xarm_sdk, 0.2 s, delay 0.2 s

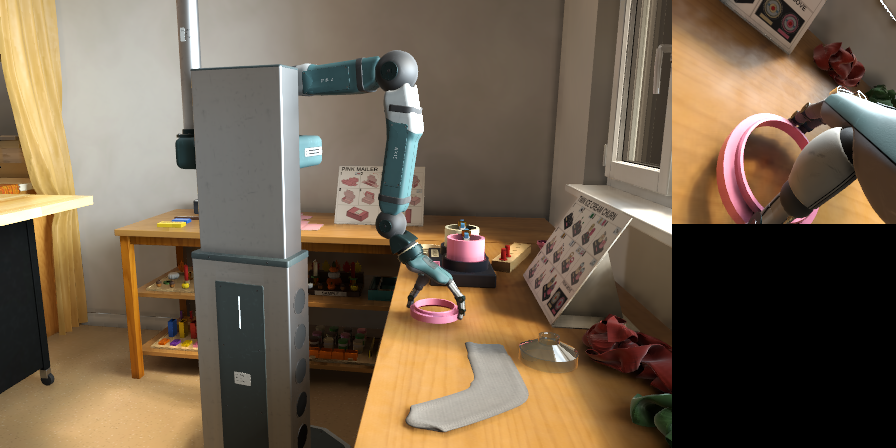R 20 -443 775, 0 0 -100, -13 -99 0, 96, tips 16 -19 119, 22 110 121, 4 109 124. Base. Camera -1208 -652 1224, 92 35 -19, 35 -93 -1
arm.set_servo_cartesian([19.9, -443.2, 775.3, 179.8, -0.2, -7.3])
arm.set_gripper_position(850)
arm.move_thumb(16.3, -19.2, 119.3)
arm.move_index(21.5, 110.0, 121.3)
arm.move_middle(4.3, 109.4, 123.8)
base.move(0.0, 0.0, 0.0)

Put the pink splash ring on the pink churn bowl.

arm.set_servo_cartesian([76.2, -447.5, 846.6, 180.1, -0.2, -0.1])
arm.move_thumb(15.3, -9.9, 121.8)
arm.move_index(21.0, 100.1, 124.3)
arm.move_middle(4.4, 100.5, 125.8)
base.move(-0.1, 0.0, 0.0)
